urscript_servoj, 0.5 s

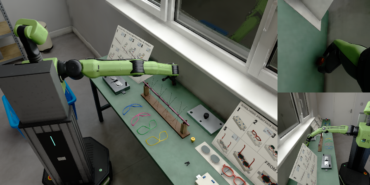R joints -49 87 36 42 68, 267 -794 32, 4 -35 -94, 99 13 -1, 29, tips 15 16 124, 15 78 125, 6 43 75, -10 41 65. Torso joints 557. Base. Camera -973 -406 1151, 72 -8 -69, -14 -99 -3
servoj([-0.8623, 1.5125, 0.6354, 0.7339, 1.1878])
rq_move(177)
set_thumb([0.015, 0.016, 0.124])
set_index([0.015, 0.078, 0.125])
set_middle([0.006, 0.043, 0.075])
set_ring([-0.010, 0.041, 0.065])
set_torso([0.557])
set_base([0.000, 0.000, 0.0000])

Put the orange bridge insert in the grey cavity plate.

servoj([-0.8665, 1.5068, 0.6679, 0.6734, 1.2162])
rq_move(198)
set_thumb([0.015, 0.022, 0.124])
set_index([0.015, 0.072, 0.125])
set_ring([-0.010, 0.041, 0.066])
